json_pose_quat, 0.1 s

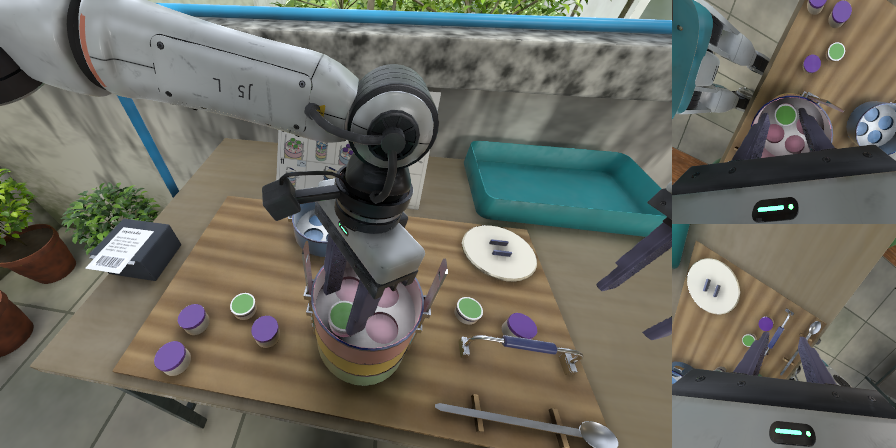R 363 -341 224, 1 0 -100, -94 -34 -1, 55. L 338 20 193, -8 11 -99, 82 57 0, 55. Base. Camera 150 9 547, 69 8 -72, 11 -99 0
{"right": {"position": [0.363, -0.341, 0.224], "rotation": [0.002, -0.818, 0.575, -0.002], "gripper": 0.055}, "left": {"position": [0.338, 0.020, 0.193], "rotation": [0.060, -0.464, -0.883, -0.031], "gripper": 0.055}, "base": [0.000, 0.000, 0.000]}

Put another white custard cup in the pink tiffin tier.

{"left": {"position": [0.307, 0.036, 0.213], "rotation": [0.053, -0.464, -0.884, -0.027]}}
